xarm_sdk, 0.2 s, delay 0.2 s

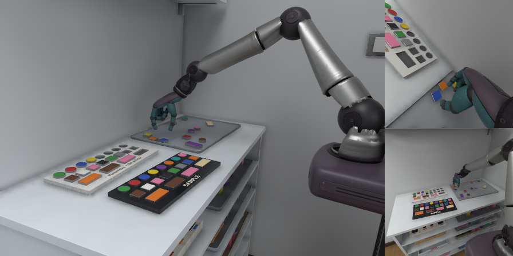R 687 58 61, 0 0 -100, 90 43 0, 24, tips 14 20 125, 15 74 126, 7 44 74, -10 40 66, -21 39 59. Base. Camera 36 931 362, 50 -83 -27, -85 -53 5
arm.set_servo_cartesian([687.0, 58.0, 60.8, 179.8, -0.2, 115.6])
arm.set_gripper_position(216)
arm.move_thumb(14.5, 19.5, 125.0)
arm.move_index(14.9, 74.3, 125.6)
arm.move_middle(6.6, 43.6, 74.1)
arm.move_ring(-9.8, 39.8, 65.9)
arm.move_little(-21.1, 39.5, 59.2)
base.move(0.0, 0.0, 0.0)

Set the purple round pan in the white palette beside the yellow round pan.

arm.set_servo_cartesian([674.8, -54.4, 57.3, 179.7, 0.2, 105.7])
arm.set_gripper_position(212)
arm.move_thumb(14.6, 19.6, 125.0)
arm.move_index(14.8, 74.9, 124.9)
arm.move_middle(6.5, 43.1, 73.5)
arm.move_ring(-9.8, 39.7, 65.8)
arm.move_little(-20.8, 39.5, 59.3)
base.move(0.0, -0.1, 0.0)
